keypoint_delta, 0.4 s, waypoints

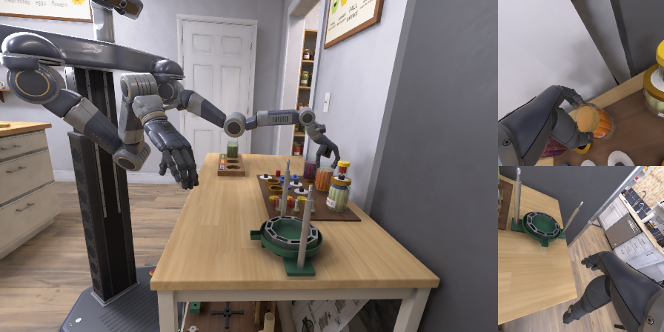R -169 198 552, -1 100 0, 82 0 -57, 96, tips 15 -12 123, 21 106 124, 4 106 125, -13 107 122, -28 104 102. L 354 269 990, 0 100 0, -99 0 -17, 55, tips 15 -12 124, 24 -81 125, 6 -82 125, -10 -40 59, -21 -39 54. Base. Camera 406, 1 28 96, 100 -5 0

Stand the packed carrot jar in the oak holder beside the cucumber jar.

R498499500501501500501501500 L465436529517500496485500502t502464491i498518497m500518495r500499497l500499498 B500500500
